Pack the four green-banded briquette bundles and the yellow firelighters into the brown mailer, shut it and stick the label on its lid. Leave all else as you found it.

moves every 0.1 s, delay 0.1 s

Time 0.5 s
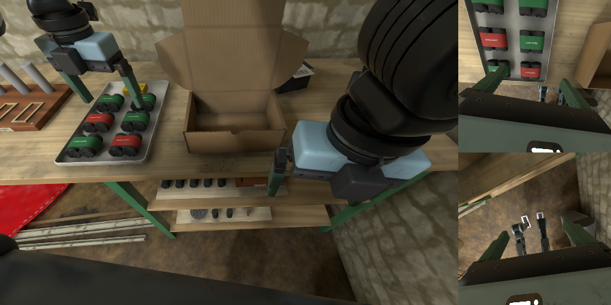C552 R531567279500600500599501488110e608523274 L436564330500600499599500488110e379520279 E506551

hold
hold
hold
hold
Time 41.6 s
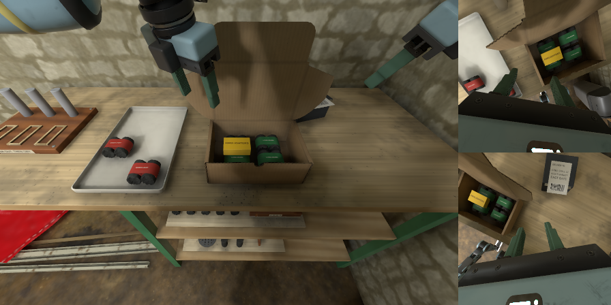C547 R571538335478591535575493565039e624526263 L485547332515597519576501435068e409512289 E503546

R483495520493470494500 L483481518499532502500e503501501
R483497522494470494500 L488486523499532502497e514499505
R484500522494471494500 L494492529499531501500e524500509
R486501521495474494500 L499496532499529501497
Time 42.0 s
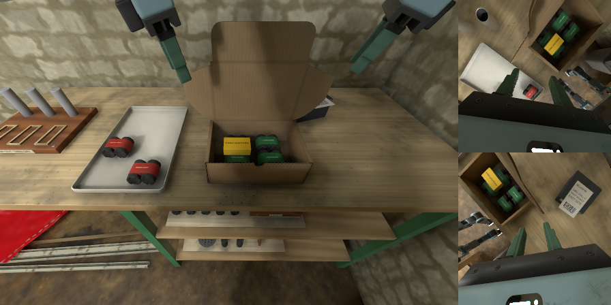C547 R563536344475596515538496592036e608521276 L477538339520598508538500407062e409512290 E503546

R490501517496479495500 L502499528500523501500
R494501512497486497500 L502501520501516501497
R497500506499493499500 L501501510501508501500
L501500503501503500497
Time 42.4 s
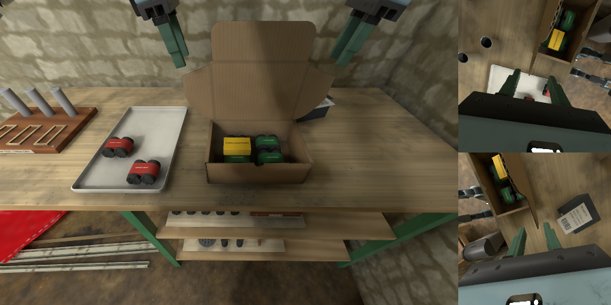C547 R558536351478598500507501600036e590517284 L477537350521598500504499400056e422513293 E503546

R501500500
L500500500500500500497
hold
L500500500500499500497
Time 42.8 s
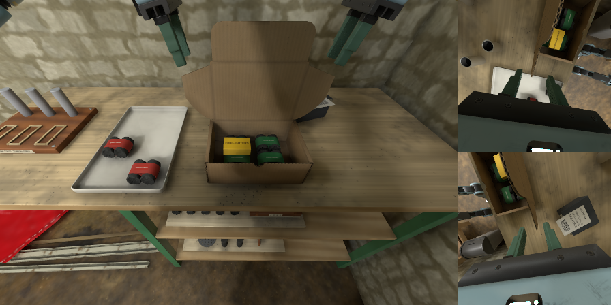C547 R558536351479598500505501600036e589517285 L477537351521598499501499400050e423513294 E503546

hold
L500500500500500500497
hold
L500500500500500500497
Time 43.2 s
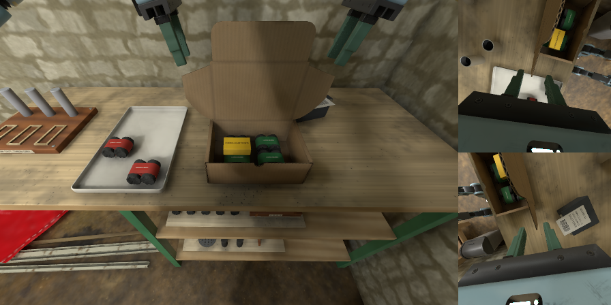C547 R558536351479598500505501600036e589517285 L477537351521598500502499400044e423513294 E503546

hold
L500500500500500500497
R500502500500500499497 L501502500500500500493
R499505500500499499500 L501505501500501500500
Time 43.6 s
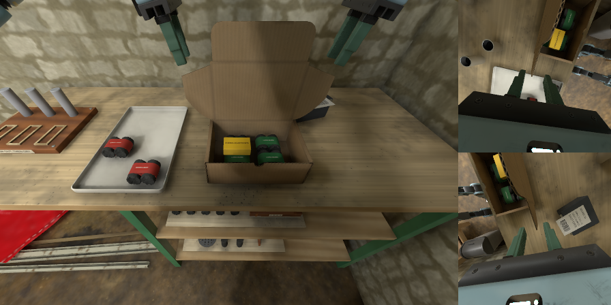C547 R558536351479598500505501600036e589517285 L477537351521598499502499400038e423513294 E503546

R497511500500498500496 L502511501500502500495
R496517500500497500500 L504518502500502500500
R496521500500497500493e509510499 L505523502500502500493
R495522500 L505523501
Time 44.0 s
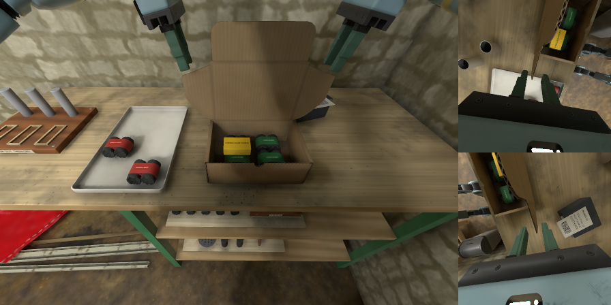C547 R556542351480598499502501600022e591520285 L479543352521598499499499400022e422517295 E503546

R496518500500499500496 L504518500500501500497
R497513500 L503512500
R498508500500500500482 L502508500500500500481
R499504500 L501505500
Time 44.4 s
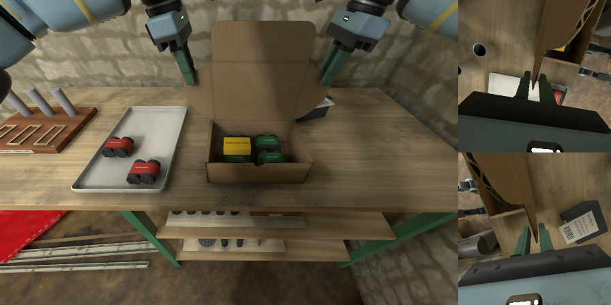C547 R555548351480598499501501600018e593523285 L480549352521598499498499400019e421520296 E503546

hold
hold
R500502499499502500500 L500502499500498500500
R500502498499506500500 L500501498500494500500
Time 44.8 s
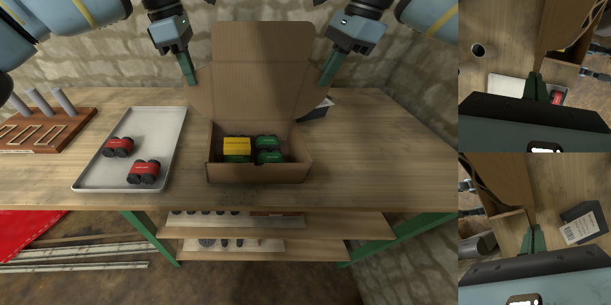C547 R555549351480598500501500600002e593524285 L480550352521598499498499400002e421520296 E503546

R499502496500512500500 L501501496500489500500e493496498
R499502494500517500500 L501501494500483500500e489494496
R498502492499523500500 L502501492499477500500
R497502490499528500500 L503501491499472500500
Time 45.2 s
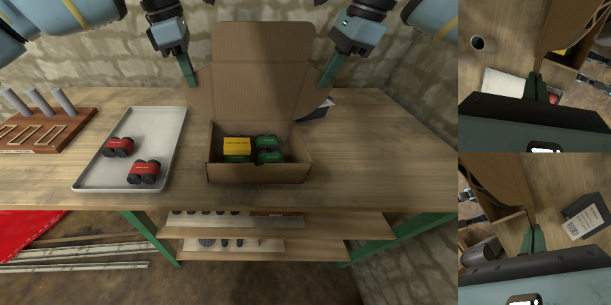C547 R555549350480598503517500599002e597525284 L480550350521598503514500401002e418519295 E503546

R495502489499530500500e515498491 L505501490499470500500
R494502490500531500500 L506501490499469500500
R493502491499532500500 L507501491499468501500
R492502492499532500500 L509501492499468501500e504489497
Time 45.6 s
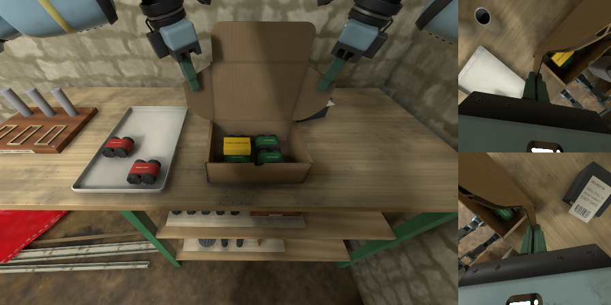C547 R553549345483598512557500582002e603524281 L482551346518598511554500416002e414517293 E503546

R491501493499531500500 L509501493499469500500e507488498
R490501493500531499500 L510501494499469500500e511489499
R489502494500531499500 L511501495499469500500
R489502494501531500500 L511501495500469500500
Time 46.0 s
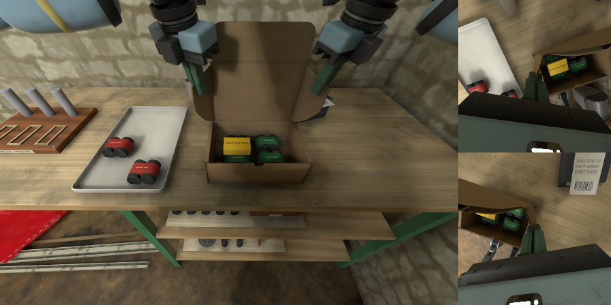C547 R549549342490598518588500547002e604522280 L486551342510598518587500450002e415513292 E503546

R490503494504528500500 L511502494503472499500
R491505492507524500500e502494497 L509504492506475499500
R492507489511519501500 L508506489510480498500
R494509486515514501500 L506508487514486498500
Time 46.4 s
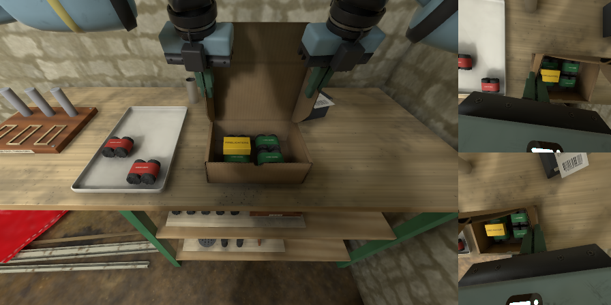C547 R545550339498597526600500507002e603520279 L490551339502596527599501490002e419509292 E503546

R497512485518509501500 L504510485517491498500
R498514485521504501500 L502513485519496499500
R499515485520501500500 L501513485519499499500e492505500
R500513487517500500500 L500512487516499500500
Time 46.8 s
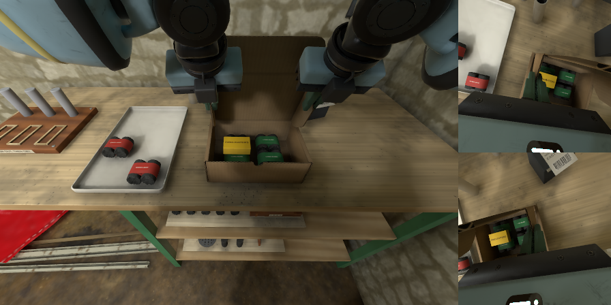C547 R543554333502586551600502492002e611522275 L491556333499586552600498505002e416506289 E503546

R500511491513500500500 L500509491512500500500
R500508493509500500500 L501507494509500500500
R500505496505500500500 L500504496505500500500
R499503498
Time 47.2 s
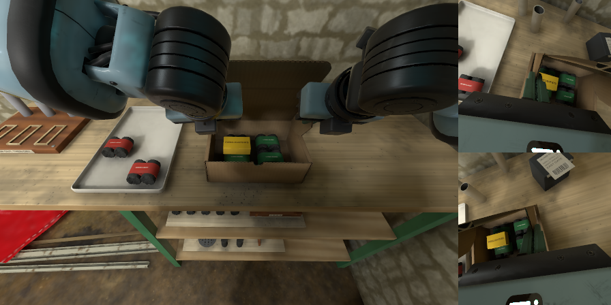C547 R543558329502573568600504492002e616526272 L491560329499573568600497505002e415508290 E503546

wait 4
L501499500
hold
hold
R500501500500499499500 L500499499500500500518
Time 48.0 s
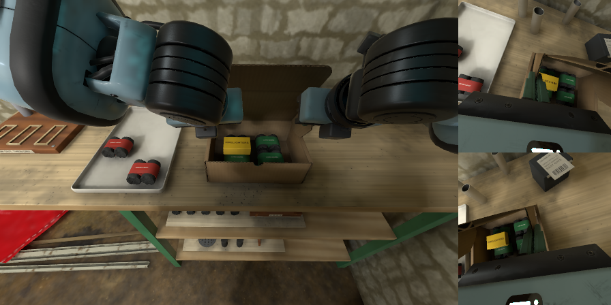C547 R543559328503572569600504492002e616526272 L491560328499572570600497505002e415508290 E503546

hold
hold
hold
L500499500
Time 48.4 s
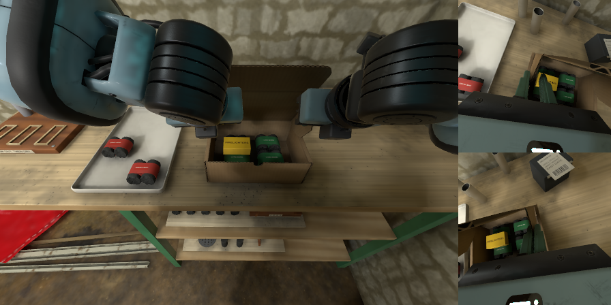C547 R543559328502572570600503493002e616526272 L491560328499572570600497505020e415508290 E503546

L500493495
L500485488500501500507e497495497
L499470479500505502500e492491493
L497458474501511505504e487492492
